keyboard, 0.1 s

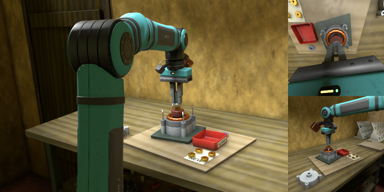R 98 360 1236, 0 100 0, -85 0 53, 13. Camera 509, -2 26 96, 100 7 0

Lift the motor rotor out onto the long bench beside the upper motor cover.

> r11 x13
